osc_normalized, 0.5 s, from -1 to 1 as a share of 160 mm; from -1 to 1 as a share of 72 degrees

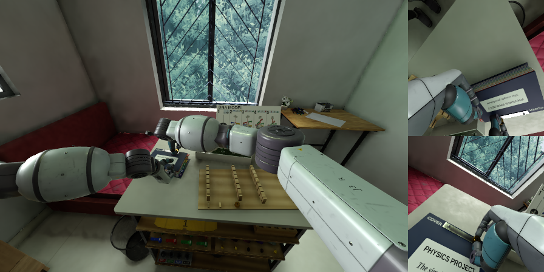R 888 159 54, 0 1 -100, 96 -29 0, 4, tips 23 40 133, 27 74 135, 9 56 79. L 763 167 76, 94 -25 -25, 30 19 94, 0, tips 22 -43 153, 24 -72 155, 9 -54 93. Base. Head 0 32. Camera 241 -1 572, 85 0 -53, 0 -100 0

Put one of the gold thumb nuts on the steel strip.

[-0.023, 0.007, 0.001, 0.000, -0.003, -0.487, 1.00, 0.000, 0.000, 0.000, 0.000, 0.000, 0.000, 0.000, 0.000, 0.000, 0.000, 0.000, 0.000, 0.000, 0.000, 0.000, 0.87, 0.000, 0.000, 0.000, 0.000, 0.000, 0.000, 0.000, 0.000, 0.000, 0.000, 0.000, 0.000, 0.000, 0.000]
